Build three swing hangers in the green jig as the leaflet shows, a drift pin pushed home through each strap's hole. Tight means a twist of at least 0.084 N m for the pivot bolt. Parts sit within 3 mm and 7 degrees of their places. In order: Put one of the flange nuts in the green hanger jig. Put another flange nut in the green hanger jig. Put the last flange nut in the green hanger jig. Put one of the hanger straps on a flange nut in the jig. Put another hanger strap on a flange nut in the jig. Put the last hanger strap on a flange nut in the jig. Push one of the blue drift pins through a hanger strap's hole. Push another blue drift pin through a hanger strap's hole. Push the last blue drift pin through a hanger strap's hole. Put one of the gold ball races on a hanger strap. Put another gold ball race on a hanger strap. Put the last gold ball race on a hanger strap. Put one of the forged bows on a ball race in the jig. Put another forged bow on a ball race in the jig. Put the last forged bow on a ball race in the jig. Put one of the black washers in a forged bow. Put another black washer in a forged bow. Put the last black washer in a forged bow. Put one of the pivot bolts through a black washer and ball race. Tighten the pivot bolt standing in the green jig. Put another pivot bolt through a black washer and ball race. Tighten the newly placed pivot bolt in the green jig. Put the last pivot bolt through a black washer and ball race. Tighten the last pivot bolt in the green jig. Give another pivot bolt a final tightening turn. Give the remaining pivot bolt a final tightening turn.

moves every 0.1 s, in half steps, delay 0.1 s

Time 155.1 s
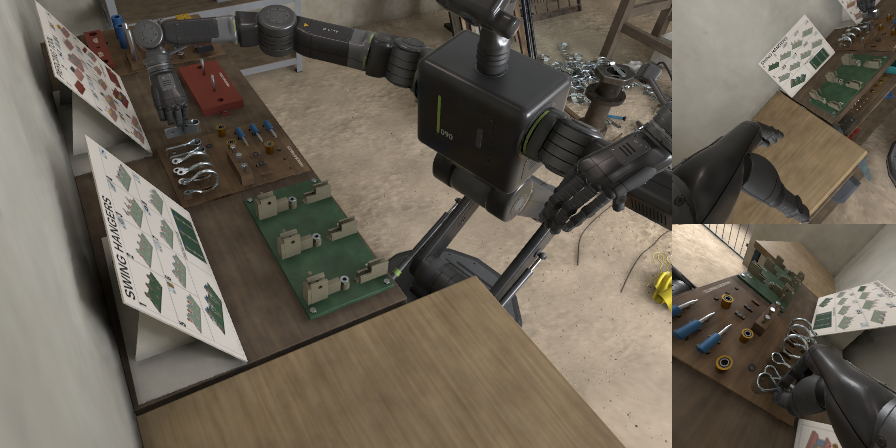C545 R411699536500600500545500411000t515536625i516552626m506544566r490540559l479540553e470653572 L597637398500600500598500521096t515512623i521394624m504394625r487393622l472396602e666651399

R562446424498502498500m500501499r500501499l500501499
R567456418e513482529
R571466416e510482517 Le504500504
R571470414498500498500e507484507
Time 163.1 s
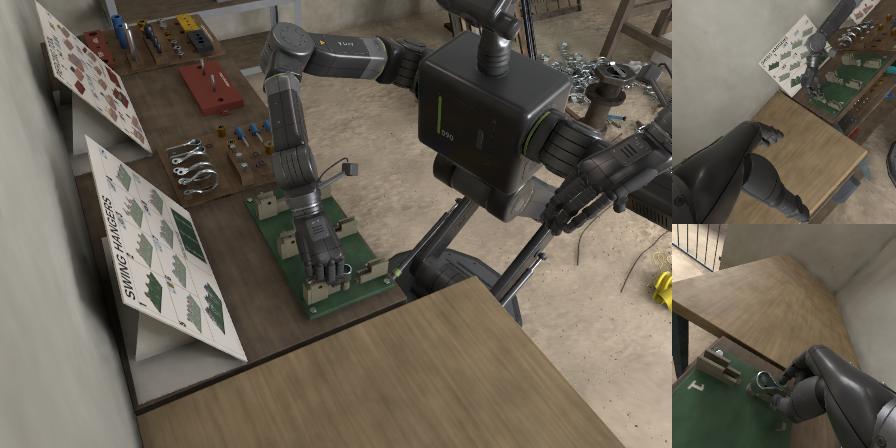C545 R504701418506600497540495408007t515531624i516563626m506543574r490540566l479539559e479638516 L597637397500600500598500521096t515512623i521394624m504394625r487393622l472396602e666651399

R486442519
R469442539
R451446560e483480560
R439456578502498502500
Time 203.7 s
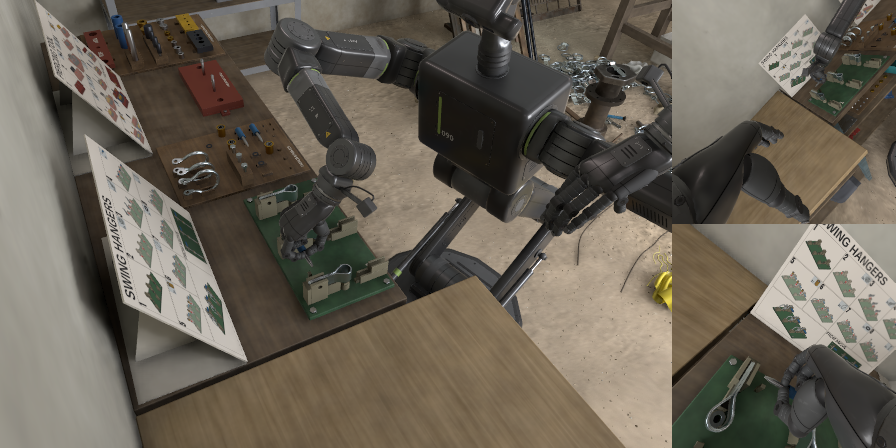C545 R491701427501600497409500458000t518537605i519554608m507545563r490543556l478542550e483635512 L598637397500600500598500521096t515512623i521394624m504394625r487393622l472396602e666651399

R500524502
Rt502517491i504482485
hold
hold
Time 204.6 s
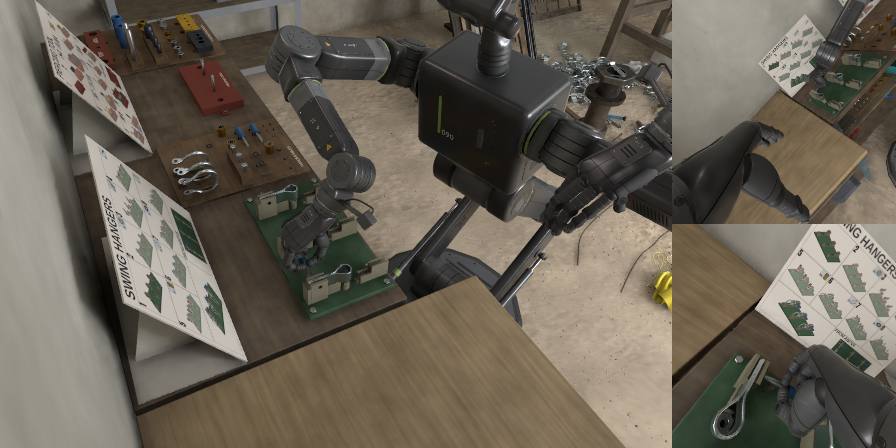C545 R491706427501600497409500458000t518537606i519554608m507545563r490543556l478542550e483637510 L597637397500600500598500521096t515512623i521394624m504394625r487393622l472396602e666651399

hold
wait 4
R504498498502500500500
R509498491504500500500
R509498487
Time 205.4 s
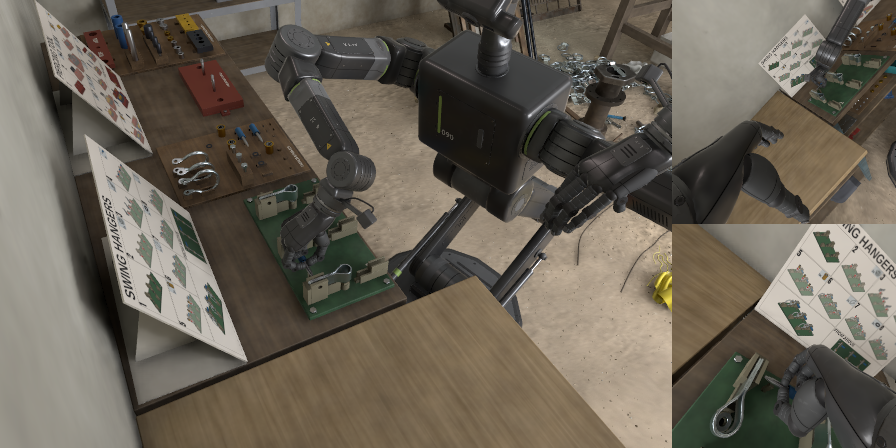C545 R491706427501600497409500458000t518537606i519554608m507545563r490543556l478542550e483637510 L597637398500600500598500521096t515512623i521394624m504394625r487393622l472396602e666651399

R507498491502500502500
R504498496
hold
hold
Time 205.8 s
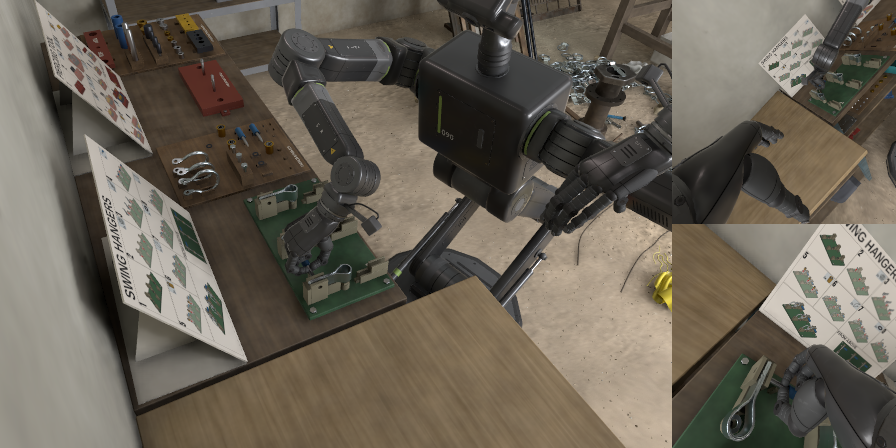C545 R493706424501600499409500458000t518537606i519554608m507545563r490543556l478542550e485637507 L597637397500600500598500521096t515512623i521394624m504394625r487393622l472396602e666651399

hold
R502496498502500500500t502514493i504483486
R503494494t501512494i503484487
R507496491i503485488
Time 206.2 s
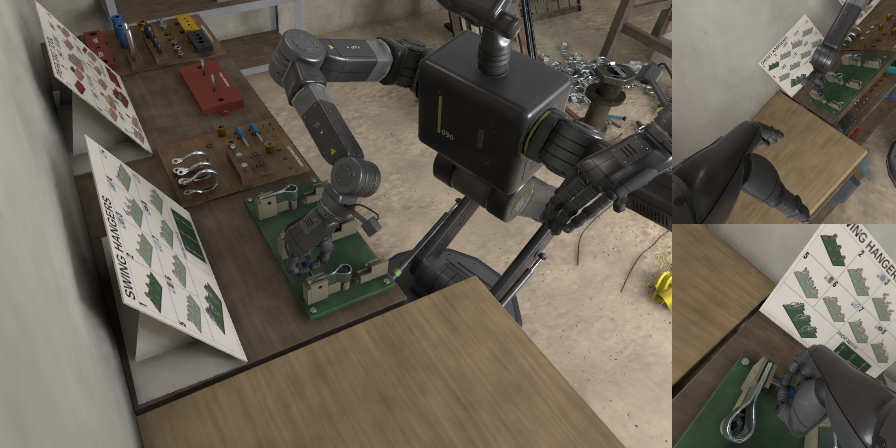C545 R493706424501600500409501458000t518537606i519554608m507545563r490543556l478542550e485637506 L597637398500600500598500521096t515512623i521394624m504394625r487393622l472396602e666651399

R507498491498500500500t501511495i503486488
R507500489496500498500t501510495
R507498487494500497500i503487489
Rt501509496
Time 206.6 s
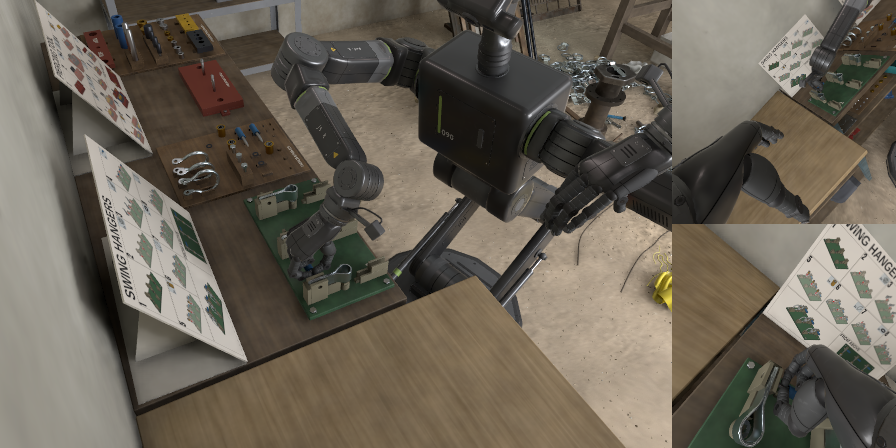C545 R494706421501600498409501458000t518537606i519554608m507545563r490543556l478542550e486638504 L597637397500600500598500521096t515512623i521394624m504394625r487393622l472396602e666651399

hold
R500498502
hold
Ri503488490
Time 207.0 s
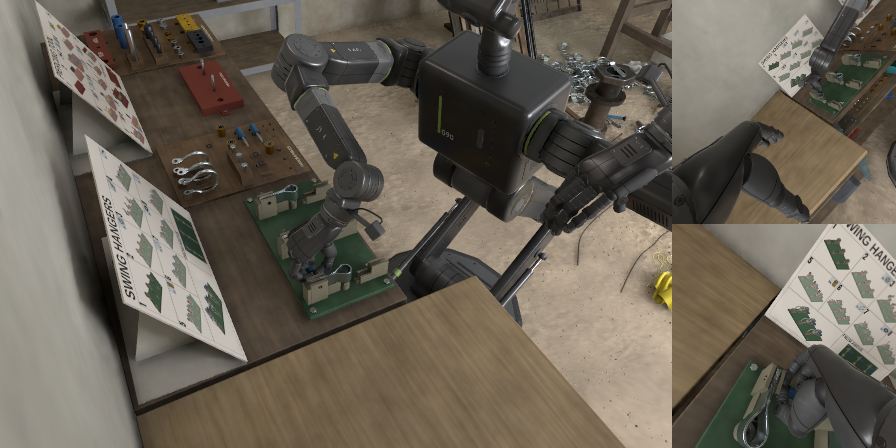C545 R495706420502600497409501458000t518537606i519554608m507545563r490543556l478542550e486638504 L597637398500600500598500521096t515512623i521394624m504394625r487393622l472396602e666651399

hold
Rt500507498i502490493
Rt500502499i501496498
Rt500499500i499500500
Rt500499500i499501500
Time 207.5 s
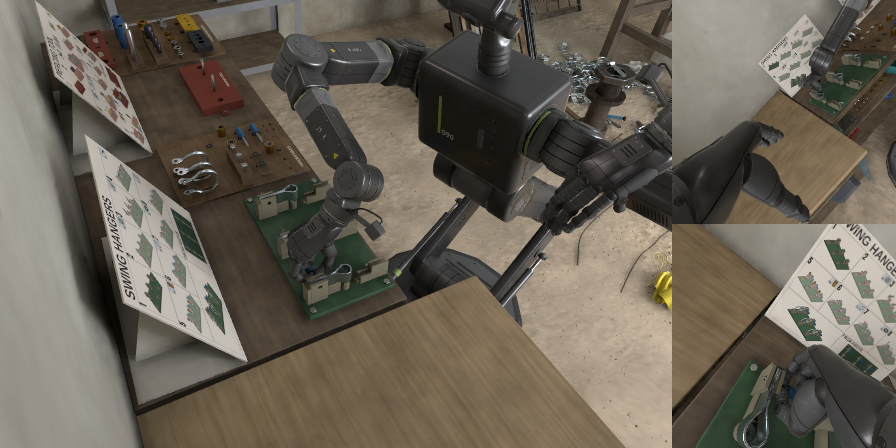C545 R495706420502600497409501458000t518537606i520554608m507545563r490543556l478542550e486638504 L597637398500600500598500521096t515512623i521394624m504394625r487393622l472396602e666651399

Rt500498500i499502500
Rt500497501i500503500
Rt500494501i499508499m500500502r500499501l500499501
Rt500493502m500499506r500499502l501497503
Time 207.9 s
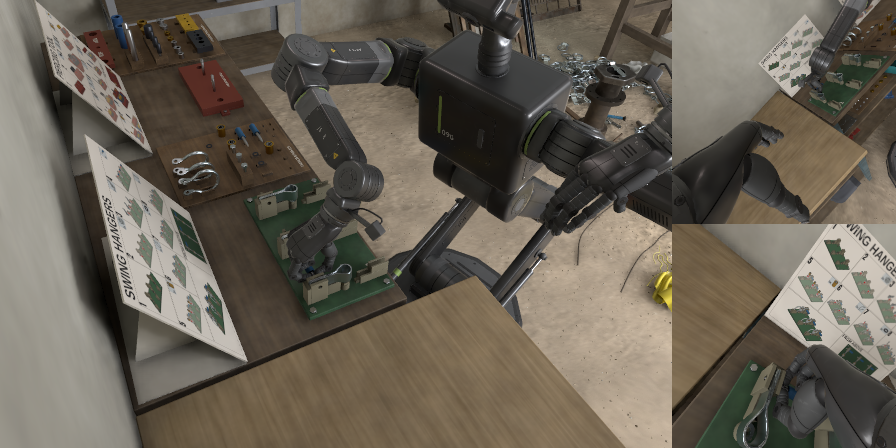C545 R495706420502600497409501458001t518534606i519556608m507545563r490543556l478542550e486638504 L597637397500600500598500521096t515512623i521394624m504394625r487393622l472396602e666651399

Rt500497500i499505500r500498506l500499504
Rt500501499m500500506r500499504l501498504
R500494504t500503499m500500506r500498508l501499507
R501478506502496502500t500503499i500498499r500499505l501499505
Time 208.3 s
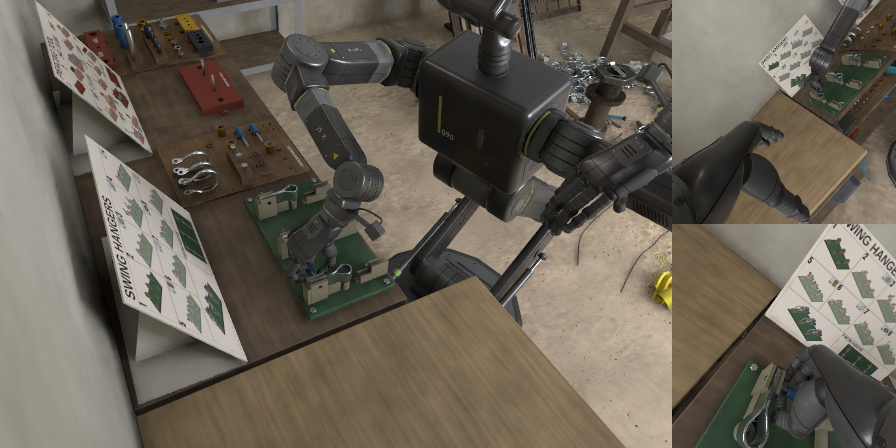C545 R495706420502600497409501458009t518529607i518563608m507544569r490541560l478540554e486638504 L597637397500600500598500521096t515512623i521394624m504394625r487393622l472396602e666651399

R497460514506494503500i500498500r500499504
R485466539e489472531
R472484565t500504498i501496498m500500499r500500499l500501499e474476552
R466508571t500503500i501496500m499500501r500500501l500500501
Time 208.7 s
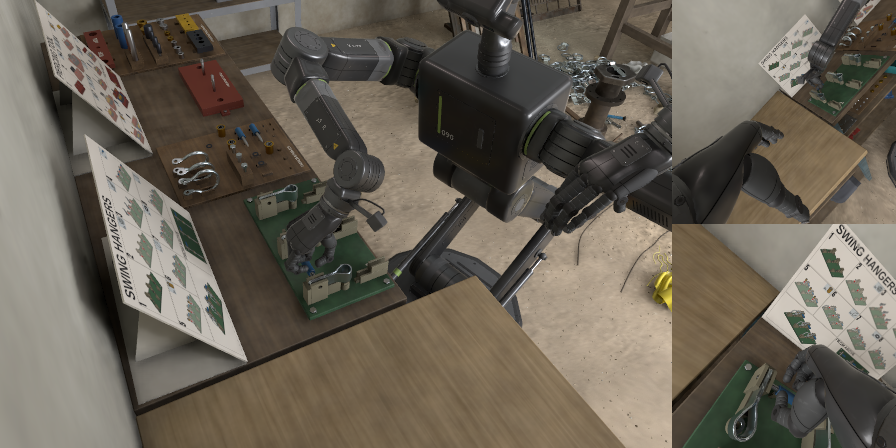C545 R494701423501600500411500455005t518532606i518561608m507544574r490540566l479539559e486635507 L598637397500600500598500521096t515512623i521394624m504394625r487393622l472396602e666651399

R471520557t500503501i501496501l500500501
R488532529t500502501m500500501r500500501
R502526498t500502501
R512516481t500499500i500498499
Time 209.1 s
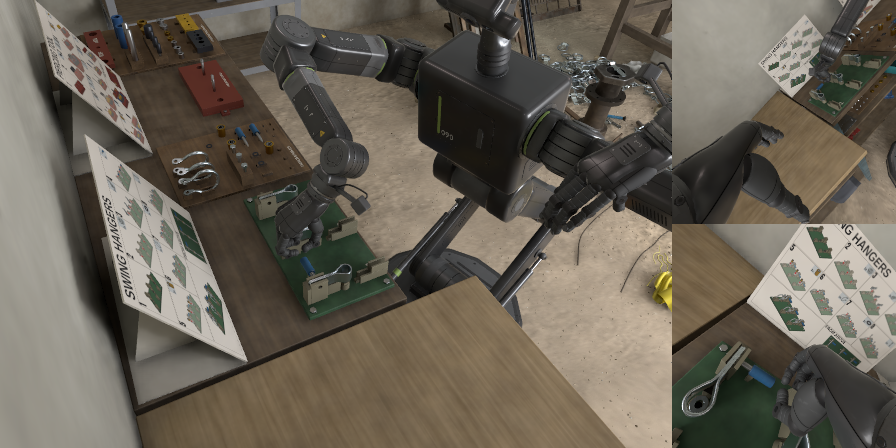C545 R488705434501600500411501455000t518536606i519557608m506544574r490540566l478539560e480635516 L597637398500600500598500521096t515512623i521394624m504394625r487393622l472396602e666651399

R512506477t500504497i500494496m500500498r500501498l501500498
R511498483t500499499i500499499m499500500r500501500l501500500
R507496487t500502499i500498499m500500499r500500499l500500499
Rt499500502i499503502m500500501r500500501l500500501
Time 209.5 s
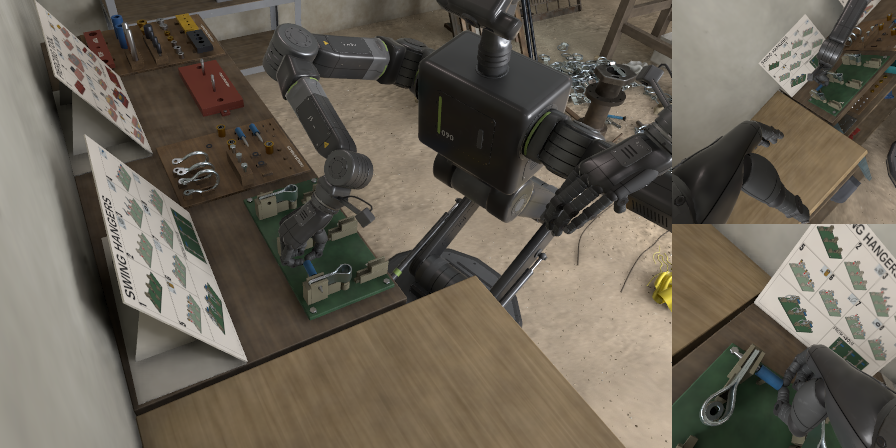C545 R490707430501600500411501455000t518538605i519553606m506543573r490541565l479539559e482637512 L598637397500600500598500521096t515512623i521394624m504394625r487393622l472396602e666651399

R502498500
Rt500500501r500500501
Ri500502501
hold
R497488510t500495500i499507500
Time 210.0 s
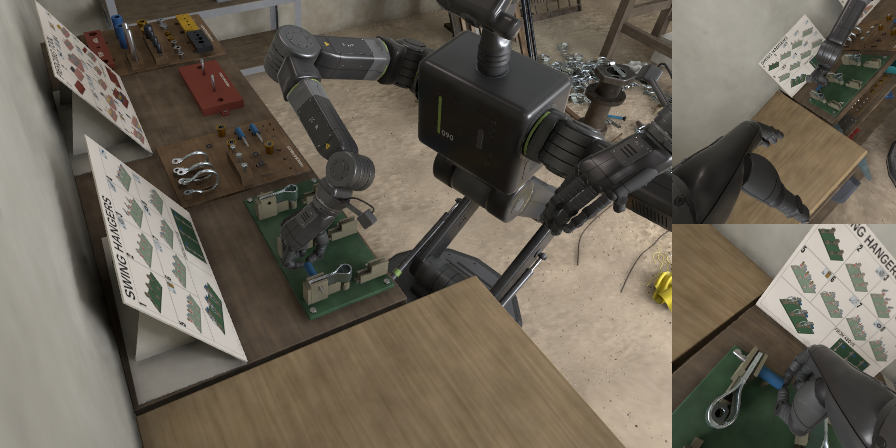C545 R491707429501600500411501455000t517538606i519557608m506544574r490540566l479539560e482637511 L597637398500600500598500521096t515512623i521394624m504394625r487393622l472396602e666651399

R490472527500500502500t500494500
R481460554i499504499e482470552
R475458582498500502500e477466578
R471462603498500502500e470474599
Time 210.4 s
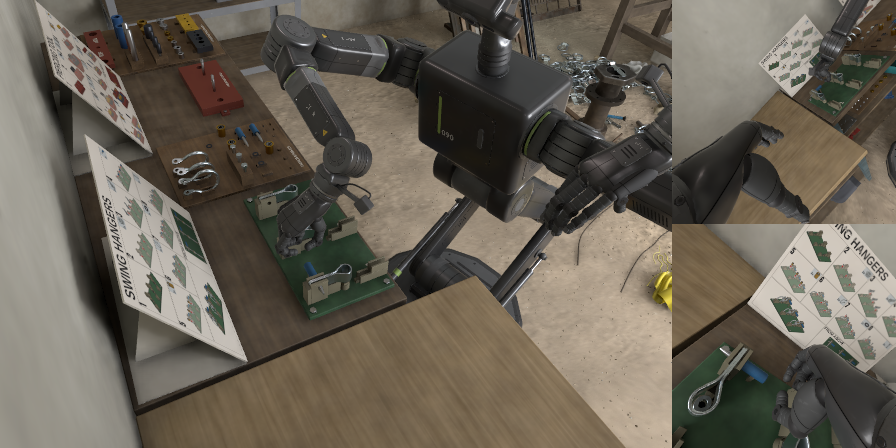C545 R488702436500600500411500455006t517532606i518562608m506544574r490540566l479539560e480634516 L597637397500600500598500521096t515512623i521394624m504394625r487393622l472396602e666651399

R468472611498500502500e471484609
R466478611498500502500e478490612
R468486613500500502500e482500616
R468488615500500504500e489506621
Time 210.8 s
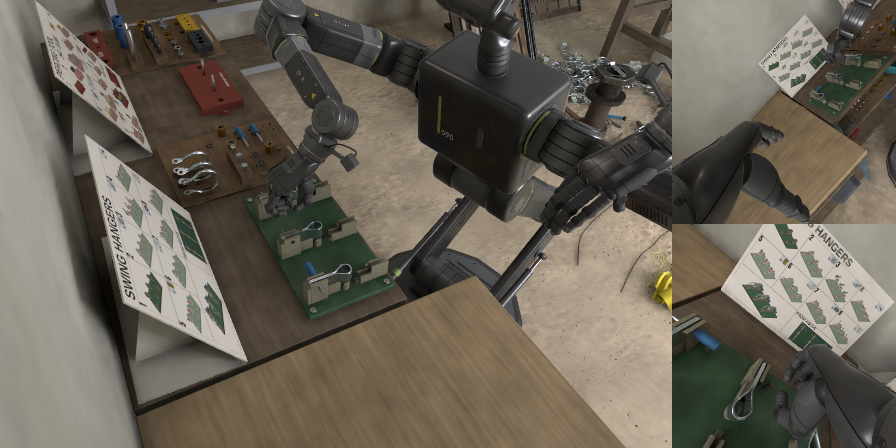C545 R481697458498600498411497455006t517532606i518562608m506544574r490540566l479539560e475630538 L597637398500600500598500521096t515512623i521394624m504394625r487393622l472396602e666651399

R466490613
R466492615500500502500
R466496615500500502500
R466498613e524544634
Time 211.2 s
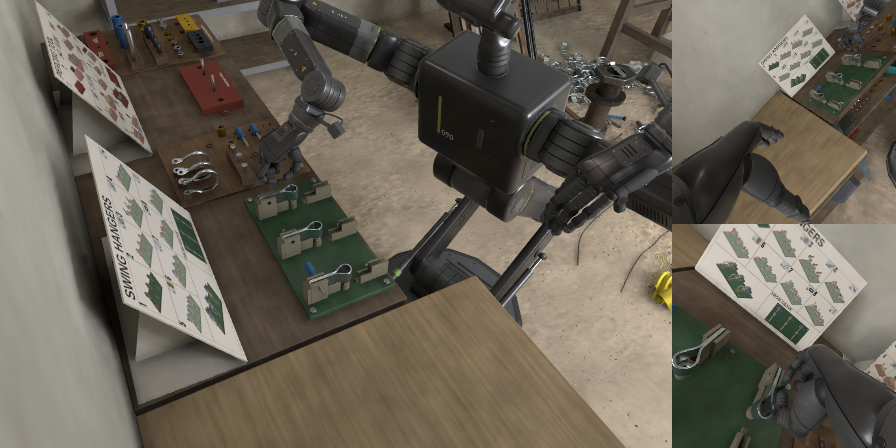C545 R474695481496600497411495455006t517532606i518562608m506544574r490540566l479539560e473633565 L597637398500600500598500521096t515512623i521394624m504394625r487393622l472396602e666651399

R466500615500500502500
R466500613
R462504612500500502500
R457506610500500502500
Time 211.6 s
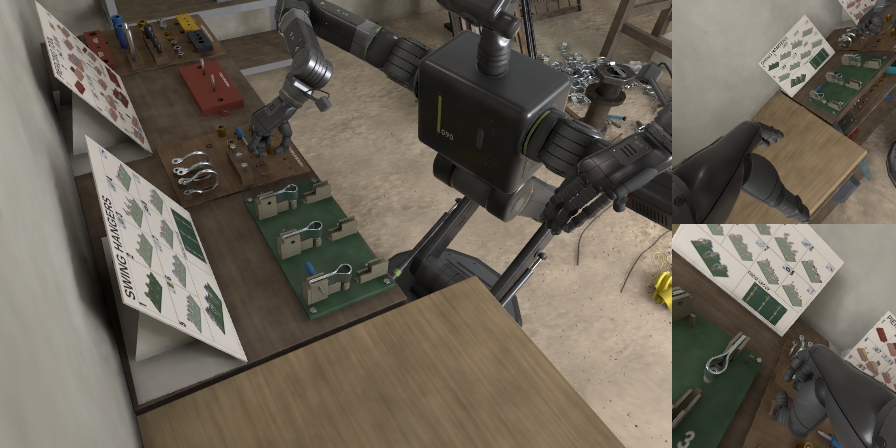C545 R467695504494600497411494455006t517532606i518562608m506544574r490540566l479539560e480646592 L597637398500600500598500521096t515512623i521394624m504394625r487393622l472396602e666651399

R459508610498500502500
R466510613
R474512615500502504500e599608572
R476516613e597602552
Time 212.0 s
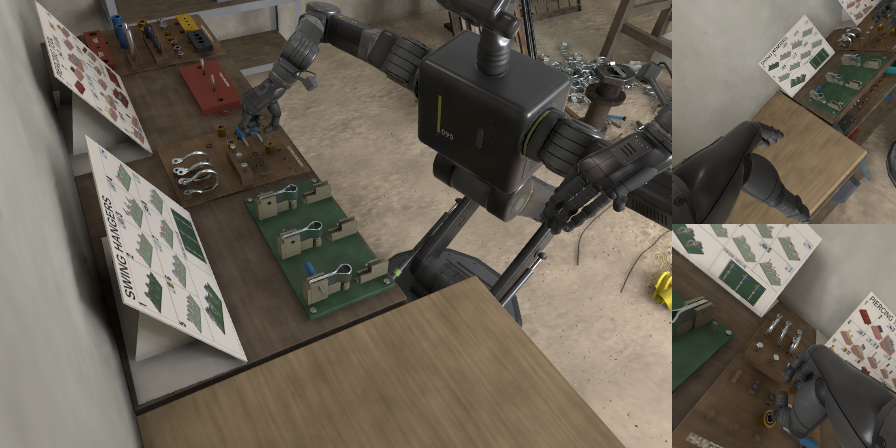C545 R459697526493600495411492455006t517532606i518562608m506544574r490540566l479539560e496666614 L597637398500600500598500521096t515512623i521394624m504394625r487393622l472396602e666651399

R475520607500500502500e596590538
R476522590e580564525
R480520566500500502500e560540517
R487514537e533522507
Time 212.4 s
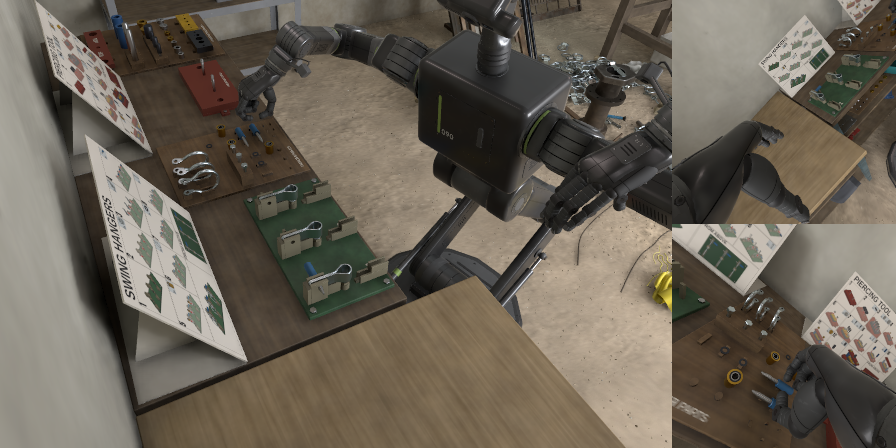C545 R455701547492600495411490455006t517532606i518562608m506544574r490540566l479539560e515685623 L598637398500600500598500521096t515512623i521394624m504394625r487393622l472396602e666651399

R493506517
R498500502
hold
hold
